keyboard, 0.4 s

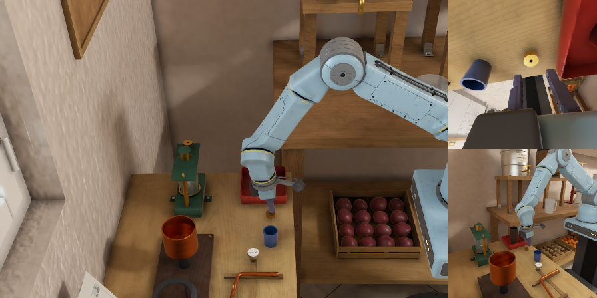R 62 1167 1196, 17 98 -2, 8 0 100, 37. Camera 1224, -4 62 78, 100 6 0

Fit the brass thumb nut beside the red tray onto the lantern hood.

> d1 f2 s1
